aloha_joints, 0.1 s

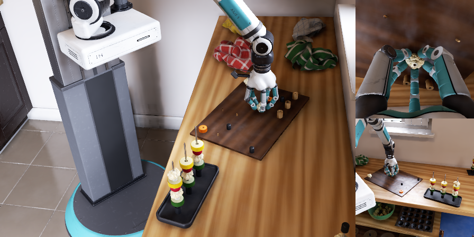R joints -40 57 86 0 37 -30, 516 386 859, 0 0 -100, 34 94 0, 33, tips 0 -24 147, 23 -8 148, 15 21 147, -14 19 148, -23 -7 148. Torso joints 781. Base. Camera 1431 -606 1797, -67 45 -59, 61 79 -8
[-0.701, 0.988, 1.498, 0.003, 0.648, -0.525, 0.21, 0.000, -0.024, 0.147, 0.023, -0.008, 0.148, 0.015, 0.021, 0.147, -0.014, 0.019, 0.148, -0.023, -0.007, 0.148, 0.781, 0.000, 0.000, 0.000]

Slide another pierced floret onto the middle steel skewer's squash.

[-0.701, 0.989, 1.498, 0.003, 0.648, -0.525, 0.10, 0.000, -0.018, 0.143, 0.012, -0.004, 0.142, 0.009, 0.012, 0.142, -0.007, 0.010, 0.142, -0.013, -0.004, 0.142, 0.780, 0.000, 0.000, 0.000]
